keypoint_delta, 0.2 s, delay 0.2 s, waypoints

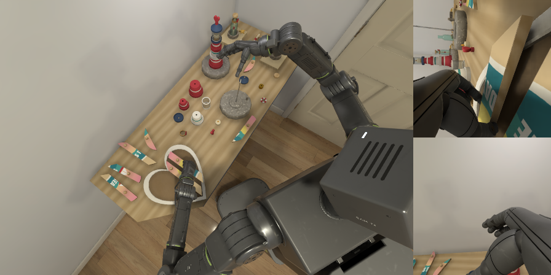R 60 523 464, -64 62 -45, -62 -7 78, 81, tips 13 -10 103, 18 89 104, 3 90 105, -11 90 102, -24 88 86. L -135 928 190, -51 77 38, -58 2 -81, 17, tips 13 -19 104, 13 -60 105, 6 -38 53, -8 -36 47, -18 -35 43. Base. Camera 1792, -3 94 35, 100 3 0

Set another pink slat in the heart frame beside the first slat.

R500500500500500500500500500 L500508500498500496503499503t500502500i500498500m500500501r500501501l500500500 B500500500
